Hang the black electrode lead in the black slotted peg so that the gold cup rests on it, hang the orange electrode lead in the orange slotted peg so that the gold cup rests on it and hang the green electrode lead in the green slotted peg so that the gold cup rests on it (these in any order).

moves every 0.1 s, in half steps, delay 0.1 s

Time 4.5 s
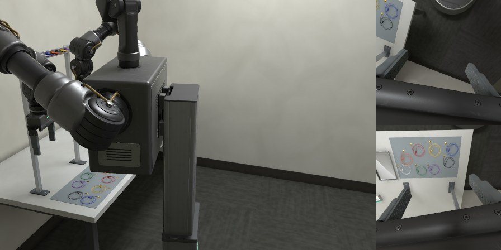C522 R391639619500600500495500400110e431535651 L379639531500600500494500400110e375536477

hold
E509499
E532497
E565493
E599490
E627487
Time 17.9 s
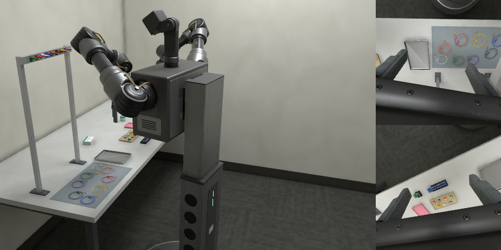C522 R470666747500600500453500412110e518562760 L422666672500600500453500412110e396563626

R499542498e502544499 L499542498e499542498
R499544498e500546500 L499544498e500544500
R499544498e500546500 L500546500e500546500
R500538500e504542499 L500538500e501542497
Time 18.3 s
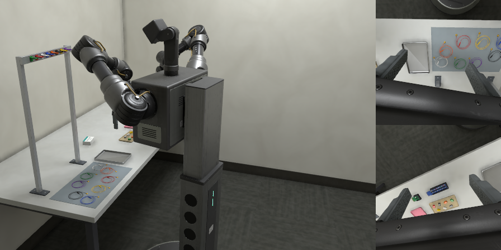C522 R469674747500600500453500412110e518569760 L422673671500600500453500412110e396570625

R500528500e507534495 L500528500e502532495
hold
hold
hold
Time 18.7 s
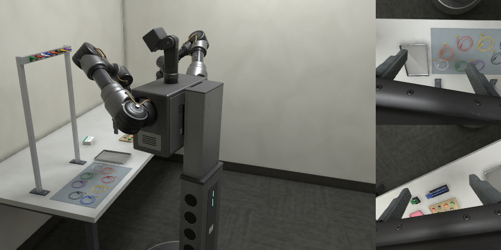C522 R469679747500600500453500412110e519576760 L422679672500600500453500412110e396576625

hold
L500502500
hold
hold
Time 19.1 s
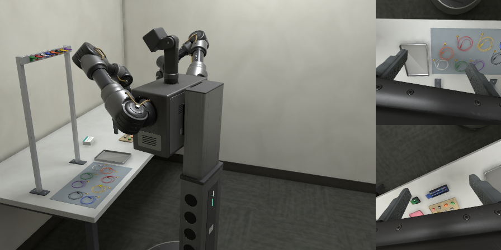C522 R469679747500600500453500412110e519575760 L422679672500600500453500412110e396576625

R502500499
R504500501500496500500
R508500504498494501500
R510500505496490501500
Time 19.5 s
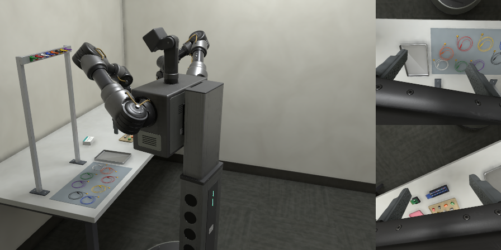C522 R470679747500600500455500411110e519575760 L422679672500600500453500412110e396576625

R513502506496488501500e519502500
R515502506496484501500e520500497
R515502506496482501500e523502498
R516502505494480502500e532510502
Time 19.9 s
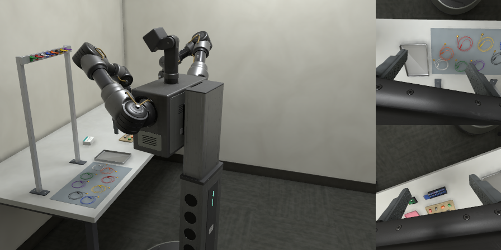C522 R472680748499600497463497407110e523576760 L422679672500600500453500412110e396576625

R521504505493476505500e536512500
R523504505491472505500e542514500
R523506505490468508500e544516500
R523508500490466508500e542520500
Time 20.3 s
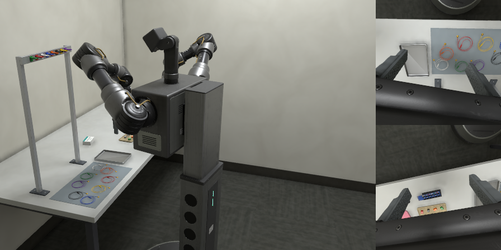C522 R476680749497600492480491402110e530579760 L422679672500600500453500412110e396576625

R523512498489464510500e544524500
R521514495489460512500e545528501
R518516492488456515500e543534502
R519516487487452517500e545538501
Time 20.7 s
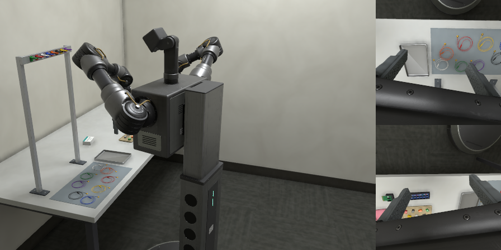C522 R481683748492598481511482402110e541585760 L422679672500600500453500412110e396576625

R516520484486450522500e542542500
R510520480485448524500e543544502
R506524475486446528500e537550502
R502524470488442532500e535554503
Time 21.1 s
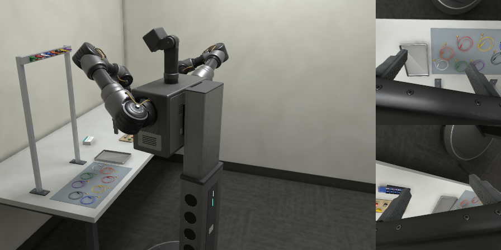C522 R483687744485593468547478415110e550594760 L422679672500600500453500412110e396576625

R497524467489440536500e527558503
R491524463488436540500e523562507
R488524458490436544500e515564506
R482524455491434548500e509564507
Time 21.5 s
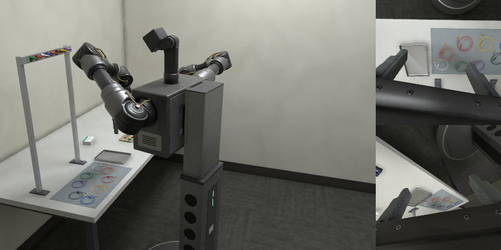C522 R483691738479587455579488439110e554603761 L422679672500600500453500412110e396576625

R477522453490434552500e501564508
R473520452492434556500e493562509
R467518452495434559500e485564512
R460516452496434563500
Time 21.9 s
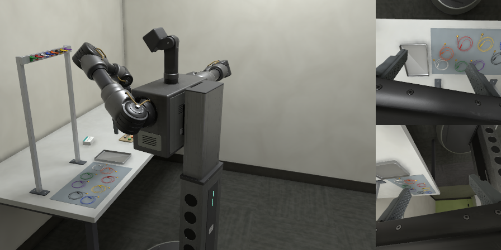C522 R478696729473575439596518480110e554615762 L422679672500600500453500412110e396576625

R455514454498436566500
R447512457500438568500e458562514
R437512458501438571500e444556515
R427510462505438575500e428552519
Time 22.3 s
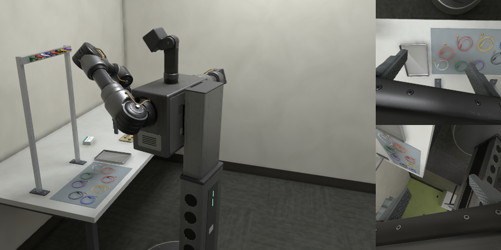C522 R469699721472562427580557518110e549629764 L422679672500600500453500412110e396576625

R422510464507440574500e417546518
R417506469508444571500e413540513
R414504473510446571500e407532511
R417502474513448568500e400518511
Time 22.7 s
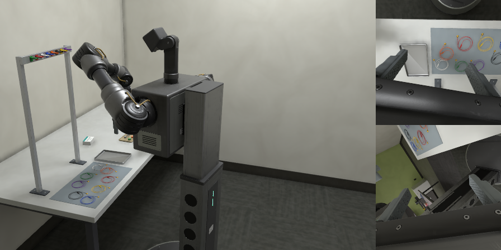C522 R453700714475552418529584545110e533638768 L422679672500600500453500412110e396576625

R418498476515448567500e397504508
R421494479516448564500e398492504
R426494481517450562500e401484500
R430492486518450559500e402472498
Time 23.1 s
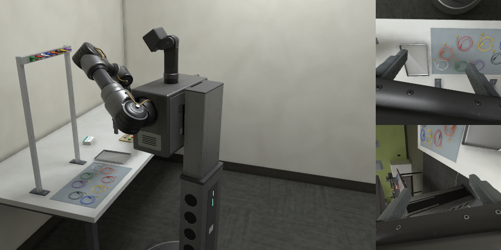C522 R435700709484551416466577554110e507639770 L422679672500600500453500412110e396576625

R435490491520452557500e408466496
R439488494518454553500e415462491
R444486496519456548500e423458486
R448484501520458546500e428452487
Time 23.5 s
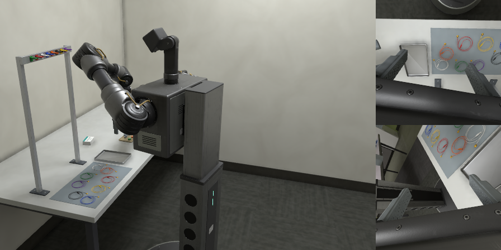C522 R424698708490556418430554546110e494634769 L422679672500600500453500412110e396576625

R451484504519460542500e437452482
R456484507518462538500e440452485
R460482507517466532500
R463482511517470530500
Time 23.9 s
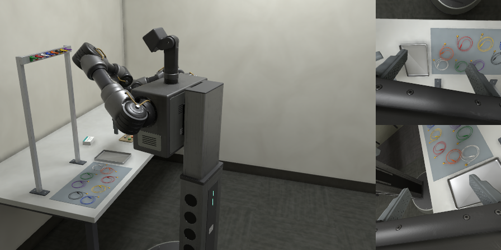C522 R415695709495564423408526528110e481625766 L422679672500600500453500412110e396576625

R468484511515474526500
R474486511512476523500
R478486510510480518500
R482488508509482514500e476470487
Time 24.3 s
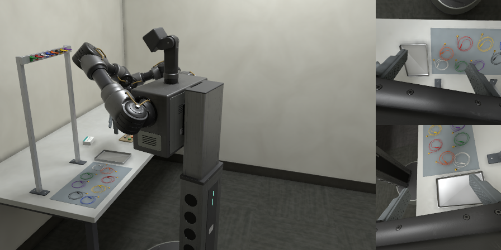C522 R409692712496571429401507513110e473617763 L422679672500600500453500412110e396576625

R485490505508486510500e479472488
R491492503506492506500
R496496501504496505500
hold
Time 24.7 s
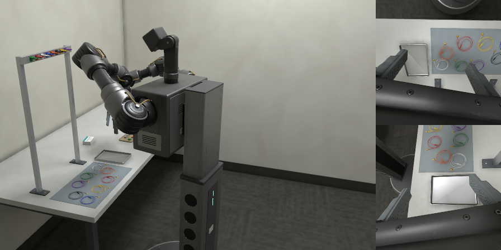C522 R406690713497574433400501505110e470612761 L422679671500600500453500412110e396576625

R501500502
hold
hold
hold
hold
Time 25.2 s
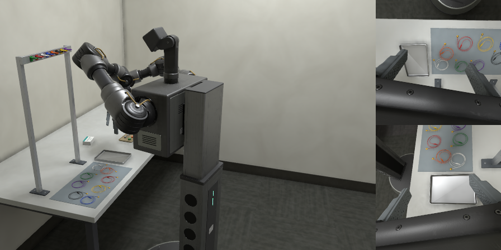C522 R406690713497574433400500504110e470612761 L422679672500600500453500412110e396576625

R498504494500500500460 L497506499500500500460
R494508489500500500460 L495516498500500500460
R486518479500500500460 L489532493500502500460
R479526471500500500460 L484546491500504500460
R470538457500500500461 L478566486500506500460
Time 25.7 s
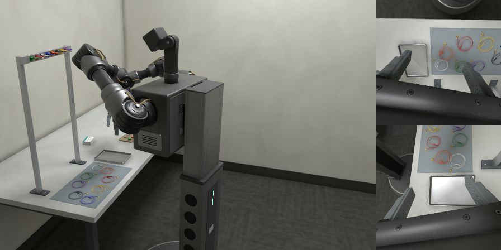C522 R405691711497574433400500504087e468613760 L421682671500600500453500412090e395578625

R463546449 L475582488500506500460
R457558437 L471602485500508500460
R452568430 L469610485500508500471
R450574424 L474608486502508499500
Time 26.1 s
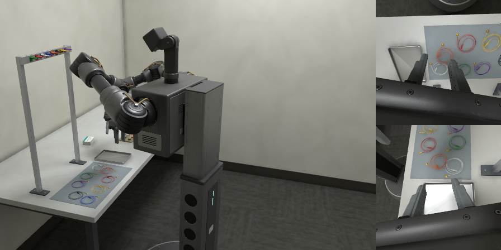C522 R397702700497574433400500504048e456623753 L416701668500600499448500415025e389593628

R452574428 L479596488502508499500
R457570437500502500500 L487578492e484570503
R465562447 L492562494501504502500e482566498
R472550457 L494542496
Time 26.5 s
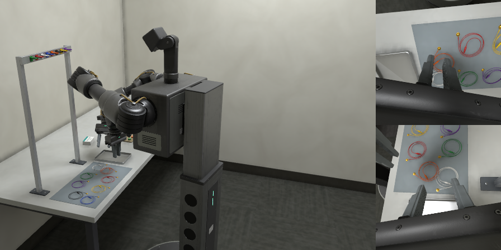C522 R388715688497574432400500504048e448631745 L412717666501600500444500417018e387605629

R478538467 L495526498
R486528477
R492516488
R496508495500500500500
